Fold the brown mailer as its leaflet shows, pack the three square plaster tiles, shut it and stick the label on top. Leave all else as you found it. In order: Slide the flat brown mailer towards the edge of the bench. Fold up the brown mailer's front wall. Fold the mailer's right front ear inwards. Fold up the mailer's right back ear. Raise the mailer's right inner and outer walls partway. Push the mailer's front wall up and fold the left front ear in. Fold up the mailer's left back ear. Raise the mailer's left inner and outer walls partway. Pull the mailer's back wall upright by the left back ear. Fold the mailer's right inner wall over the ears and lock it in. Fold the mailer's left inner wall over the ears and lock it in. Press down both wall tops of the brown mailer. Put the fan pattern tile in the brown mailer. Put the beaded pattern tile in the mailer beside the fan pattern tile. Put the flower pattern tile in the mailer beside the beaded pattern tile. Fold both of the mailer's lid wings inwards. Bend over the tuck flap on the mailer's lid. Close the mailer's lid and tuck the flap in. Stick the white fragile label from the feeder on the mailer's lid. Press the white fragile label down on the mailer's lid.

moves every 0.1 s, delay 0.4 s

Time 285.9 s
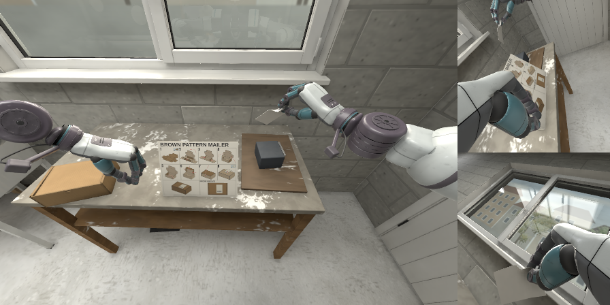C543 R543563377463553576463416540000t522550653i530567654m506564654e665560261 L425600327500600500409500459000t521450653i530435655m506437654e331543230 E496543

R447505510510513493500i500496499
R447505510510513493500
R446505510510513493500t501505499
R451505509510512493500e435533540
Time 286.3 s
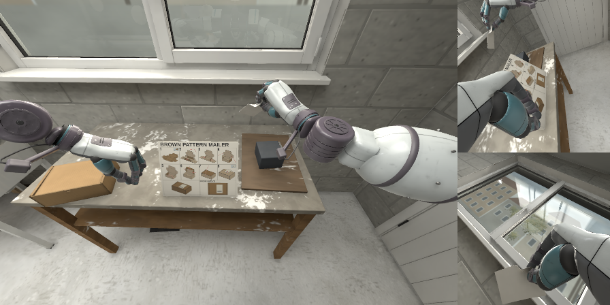C543 R523563382483545588461415536000t522551653i530567654m506564653e648572286 L425600326500600500409500459000t521450653i530435655m506437654e331543229 E496543

R469503506e458523521
R489501502503503499500i500495498m501498499
R501498499501501500500
Rt500504499i500496499
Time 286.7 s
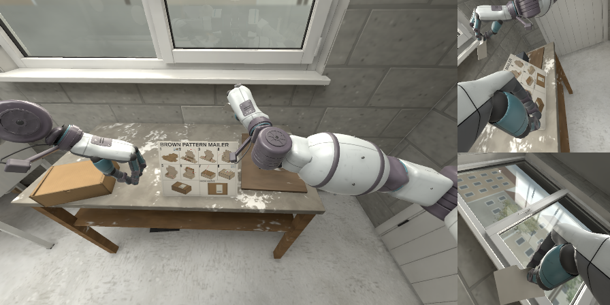C543 R503565386504533594458415532000t522550653i530566655m505564654e622586306 L425600326500600500409500459000t521450653i530435655m506437654e331543229 E496543

Rm500498499
R499501501
Li499503499
R500501501
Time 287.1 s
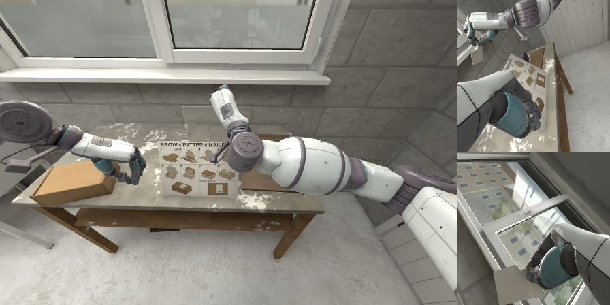C543 R498565387509529595457415530000t522551653i530566654m506564654e618589308 L425600327500600500409500459000t521450653i530435655m506437654e331543229 E496543

R500501501 Li500502499
Li500502499
hold
hold
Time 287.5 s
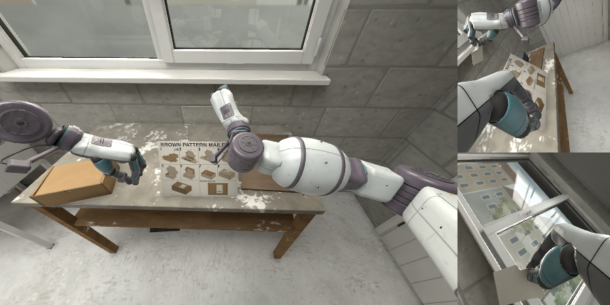C543 R498565387509529595457415530000t522550653i530566655m506563654e618589307 L425600327500600500409500459000t521450653i530436655m506437654e331543229 E496543

hold
B500502500
B499504500
B499506500
B498508500
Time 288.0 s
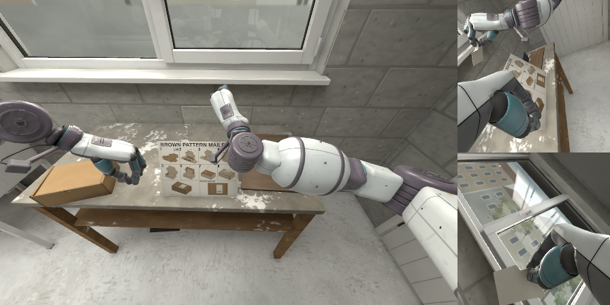C543 R498566387509529595457415530000t522550653i530566655m506563654e618589307 L425600327500600500409500459000t521450653i530435655m506437654e331543229 E496543

B498511500
B497514500
B497516500
B496518500
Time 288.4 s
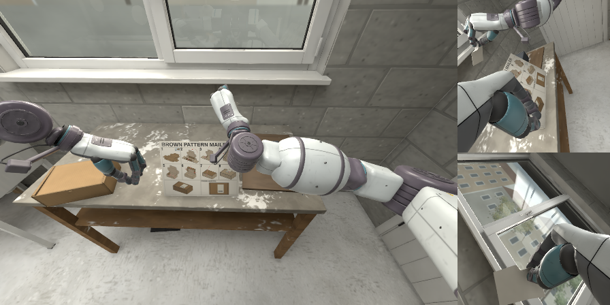C543 R497566387509529595457415530000t522550653i530566655m506563654e618589307 L425600327500600500409500459000t521450653i530435655m506437654e331543229 E496543

B496521500
B495523500
B495525500
B495526500
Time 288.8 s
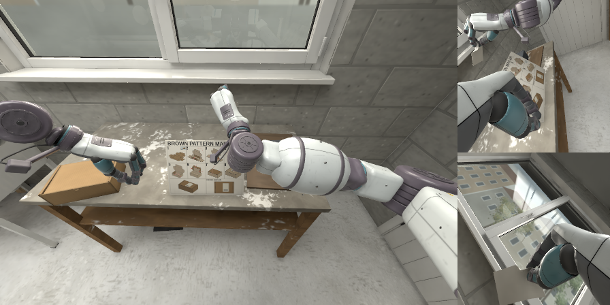C543 R498566387509529595457415530000t522550653i530566655m506563654e618589307 L425600327500600500409500459000t521450653i530435655m506437654e331543229 E496543

B494528500
B494530500
B493533500
B493534500
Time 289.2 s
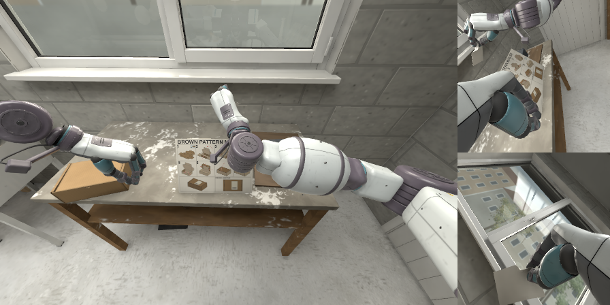C543 R498566387509529595457415530000t522550653i530566655m506563654e618589307 L425600327500600500409500459000t521450653i530435655m506437654e331543229 E496543

B493535500
B493536500
B492538500
B492539500
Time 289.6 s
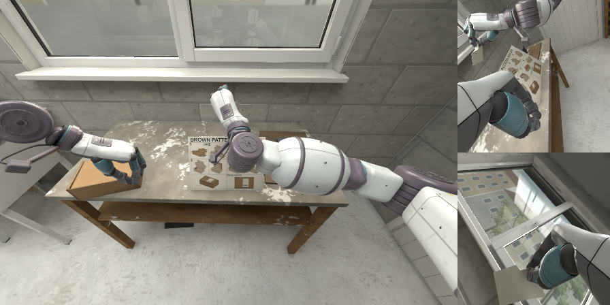C543 R497566387509529595457415530000t522550653i530566655m506563654e618589307 L425600327500600500409500459000t521450653i530435655m506437654e331543229 E496543

B492540500
B492541500
B492542500
B492542500
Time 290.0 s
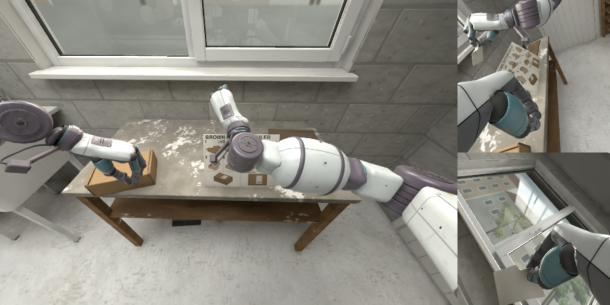C543 R497566387509529595457415530000t522550653i530566655m506563654e617589307 L425600327500600500409500459000t521450653i530435655m506437654e331543229 E496543

B491542500
B491542500
B491542500
B492542500
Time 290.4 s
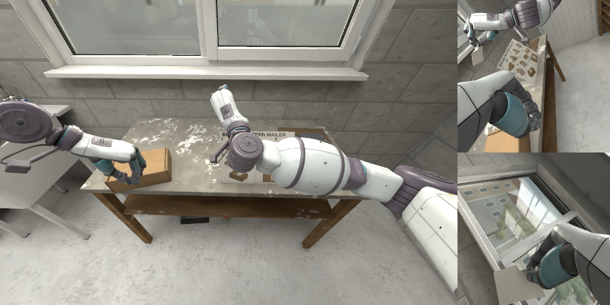C543 R498566387509529595457415530000t522550653i530566655m506563654e618589307 L425600327500600500409500459000t521450653i530435655m506437654e331543229 E496543

B492542500
B492542500
B491542500
B491541500
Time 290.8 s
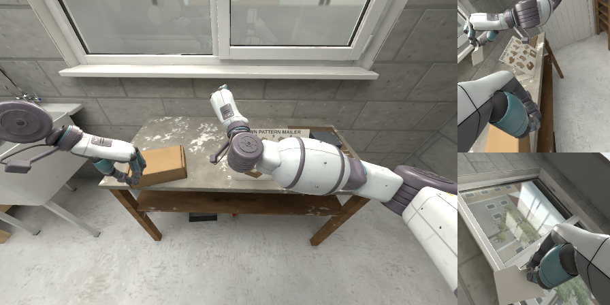C543 R498566387509529595457415530000t522550653i530566655m506563654e618589308 L425600327500600500409500459000t521450653i530435655m506437654e331543229 E496543

Lt500498499 B492540500
B492539500
B492538500
B493536500
